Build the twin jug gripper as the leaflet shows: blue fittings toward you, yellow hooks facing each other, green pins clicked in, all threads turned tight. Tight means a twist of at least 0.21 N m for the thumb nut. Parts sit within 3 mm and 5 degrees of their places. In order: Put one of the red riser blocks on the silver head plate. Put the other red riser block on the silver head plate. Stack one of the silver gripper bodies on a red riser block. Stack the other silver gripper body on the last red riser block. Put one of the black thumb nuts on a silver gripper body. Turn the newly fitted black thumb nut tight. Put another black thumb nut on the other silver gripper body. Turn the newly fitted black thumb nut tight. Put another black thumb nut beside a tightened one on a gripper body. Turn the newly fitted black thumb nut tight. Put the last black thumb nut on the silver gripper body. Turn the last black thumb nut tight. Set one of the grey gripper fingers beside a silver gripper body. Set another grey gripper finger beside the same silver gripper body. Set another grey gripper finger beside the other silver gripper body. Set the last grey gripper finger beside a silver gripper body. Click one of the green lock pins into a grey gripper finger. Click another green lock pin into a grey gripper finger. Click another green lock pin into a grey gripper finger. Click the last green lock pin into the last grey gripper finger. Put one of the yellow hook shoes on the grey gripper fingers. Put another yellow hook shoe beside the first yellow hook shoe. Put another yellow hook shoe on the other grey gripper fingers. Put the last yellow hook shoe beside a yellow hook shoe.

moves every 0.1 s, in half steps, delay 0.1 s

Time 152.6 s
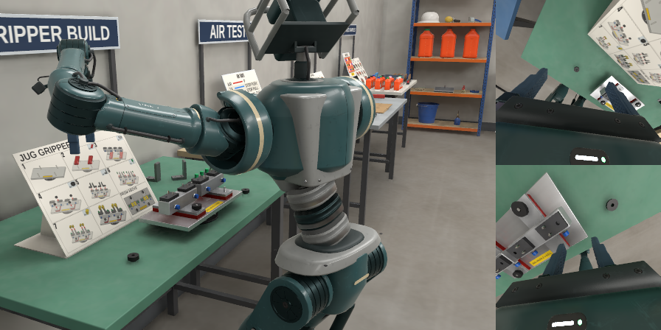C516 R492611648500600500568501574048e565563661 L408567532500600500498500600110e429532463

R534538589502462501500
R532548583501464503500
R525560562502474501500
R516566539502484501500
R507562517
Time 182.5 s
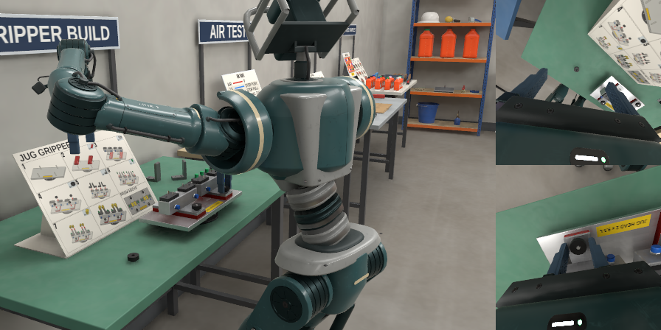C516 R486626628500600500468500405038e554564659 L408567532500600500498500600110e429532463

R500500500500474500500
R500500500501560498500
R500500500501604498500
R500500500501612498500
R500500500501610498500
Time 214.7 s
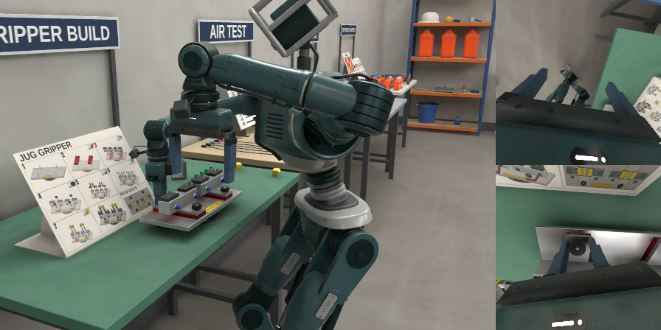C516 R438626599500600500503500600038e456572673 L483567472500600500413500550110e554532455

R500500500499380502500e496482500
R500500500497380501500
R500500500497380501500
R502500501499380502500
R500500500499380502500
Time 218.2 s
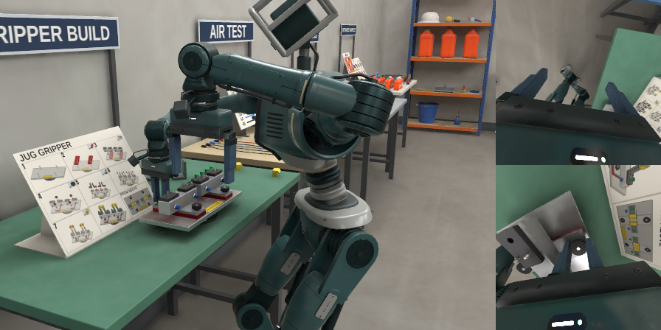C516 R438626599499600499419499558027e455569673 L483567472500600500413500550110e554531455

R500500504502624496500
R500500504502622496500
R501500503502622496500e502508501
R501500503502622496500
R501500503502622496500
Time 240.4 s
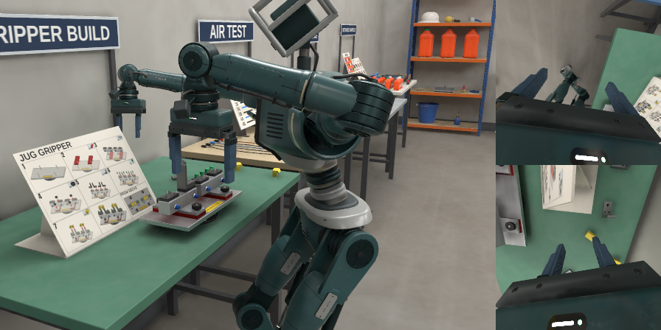C516 R399591664498598482401501514052e470552697 L483567472500600500413500550110e554531455

R403554474496526503500
R415560473498522504500
R438566476499514502500
R460568482499508502500
R480562490
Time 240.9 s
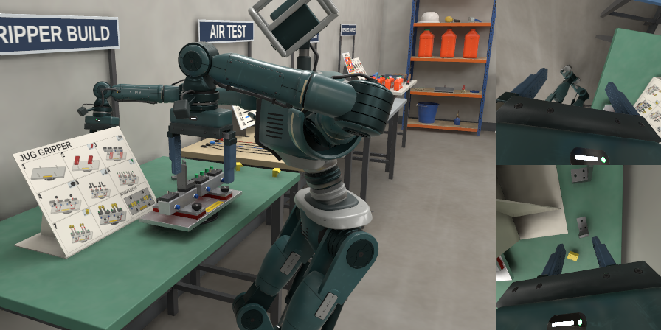C516 R376606660494598480406501535052e455556677 L483567472500600500413500550110e554531455

R492550494
R497534496
R499520497
R501510498
hold
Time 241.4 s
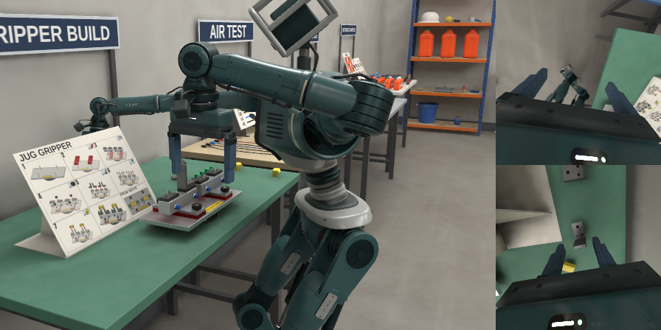C516 R374618658493598480407500536052e453561672 L483567472500600500413500550110e554531455

hold
hold
hold
R501510507
R504522515500498500500
R504538513
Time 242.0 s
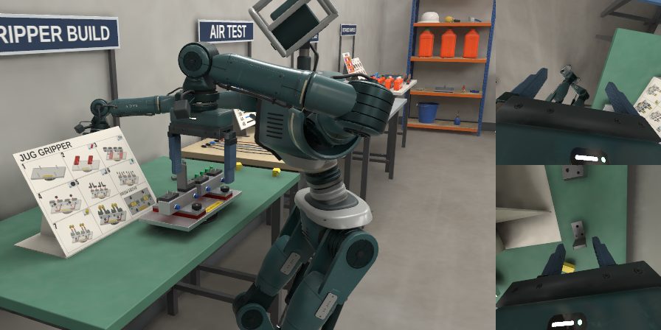C516 R374619659493598480407500536052e453561673 L483567472500600500413500550110e554531455

R502548505
R500550500
R500544500
R500534500
R500528500
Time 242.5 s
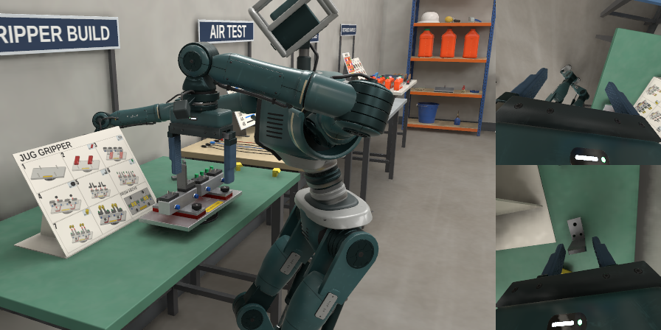C516 R374631660493598480406500535052e453566670 L483567472500600500413500550110e554531455

R500518500
R500510500
R500504500
hold
R500502500500500500460
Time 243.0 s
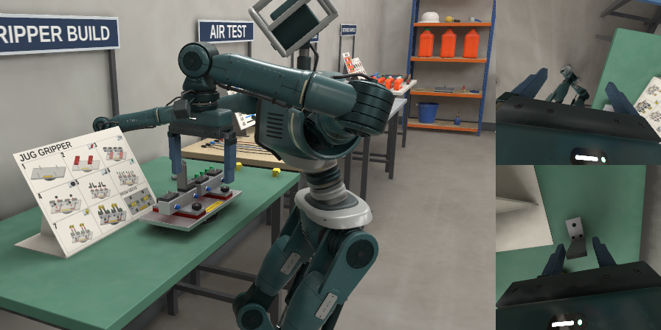C516 R374635660493598480406500535052e453568668 L483567472500600500413500550110e554531455

R499502502500500500460
R500500500500500500460
R500498500500500500460
hold
hold
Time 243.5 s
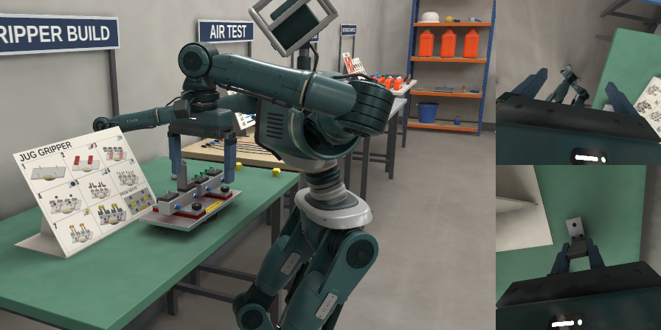C516 R374635661493598480406500535030e453568668 L483567472500600500413500550110e554531455

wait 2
R499484497
R499464497
R499436497
R499414493
R499400484
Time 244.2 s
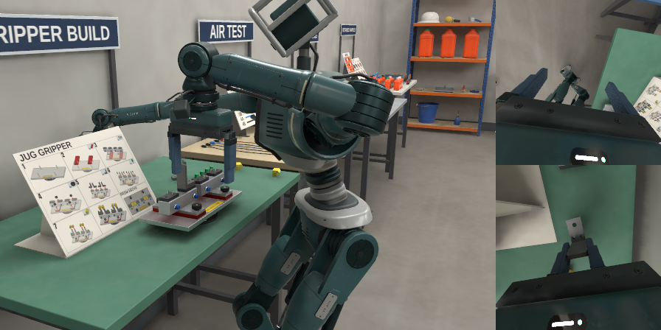C516 R374625660493598480406500535030e453565671 L483567472500600500413500550110e554531455

R498396477
R496398467
R497400461
R497402452
R498404445
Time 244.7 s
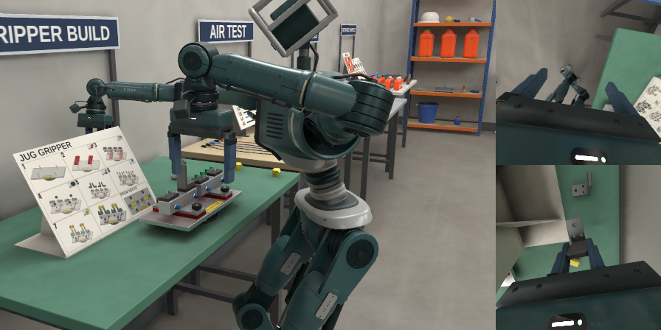C516 R373598652492598480406500535030e452553672 L483567472500600500413500550110e554531455

R499410439
R501414436
R504418430
R508420426
R513426421500502500500
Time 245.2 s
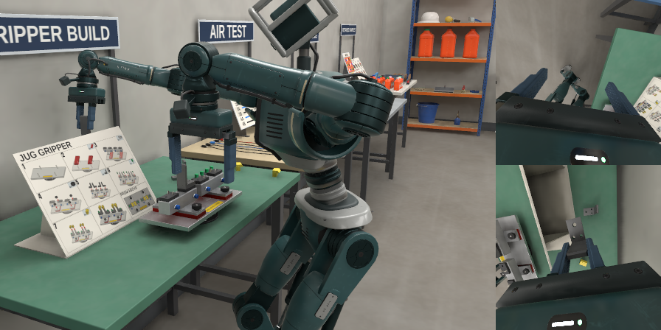C516 R374575635492598480406500535030e449542662 L483567472500600500413500550110e554531455

R519430418
R526436417500502500500
R533442416
R545450415500502500500
R556458416
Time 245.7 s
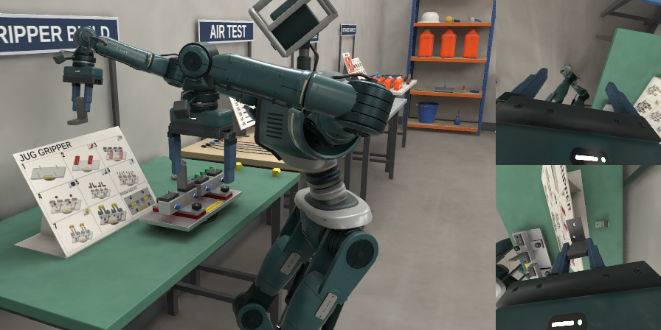C516 R380557613492598481407499537030e449533652 L483567472500600500413500550110e554531455

R567468424499502497500
R577478431499502497500
R588492441500504500500
R595506449
R599518463499502497500
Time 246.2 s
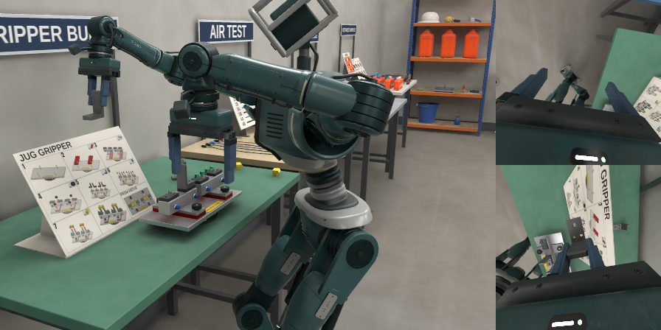C516 R400552593490598481408498540030e449532654 L483567472500600500413500550110e554531455

R601528472499502497500
R599540485
R597548493501502498500
R594556500
R589562505
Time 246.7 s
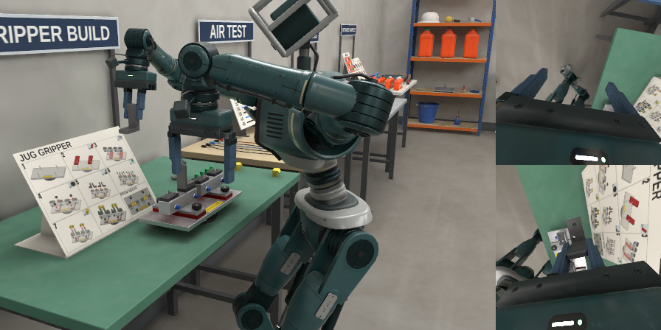C516 R426561588490598481409499542030e450538664 L483567472500600500413500550110e554531455

R583572508499502497500
R575578511
R565584513
R556588513
R542584510500502500500
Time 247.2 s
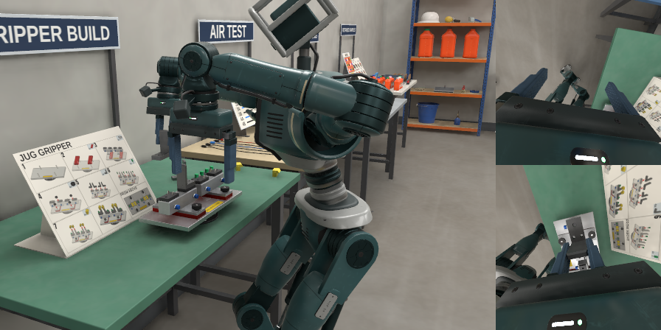C516 R446582590491598481409500542030e453547673 L483567472500600500413500550110e554531455

R527574509
R515562505
R508550502
R504532500e503508504
R502518501
